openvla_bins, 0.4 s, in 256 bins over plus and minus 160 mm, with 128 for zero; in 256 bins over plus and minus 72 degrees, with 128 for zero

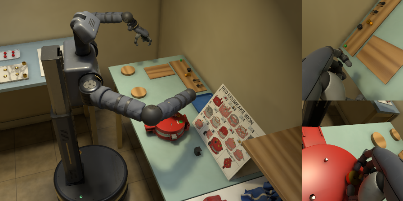R 96 83 1759, -4 75 67, -80 -42 43, 17, tips 17 24 107, 17 70 108, 6 43 74, -10 40 66, -21 39 60. L -55 -381 2120, -4 75 66, -100 0 -5, 42, tips 15 -7 118, 15 -86 120, 7 -43 74, -10 -40 66, -21 -39 59. Base. Camera 1295, 4 -75 -66

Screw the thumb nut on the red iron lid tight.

127 128 128 131 68 75 45 128 128 128 128 128 128 128 128 128 128 128 128 128 128 128 128 128 128 128 128 128 112 128 128 128 128 128 128 128 128 128 128 128 128 128 128 128 128 128 128
